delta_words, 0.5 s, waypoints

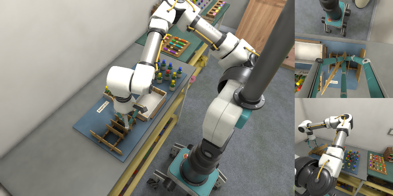R -88 700 382, -1 100 1, -83 0 -55, 1, tips 0 -7 199, 6 3 200, -6 3 200. Base. Camera 1666, 0 80 60, 100 0 0

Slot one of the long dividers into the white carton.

R right 27 away 52 tipaway 1 cw 26 tipleft 1 open 1t500514495i491490495m508489495 B500500500
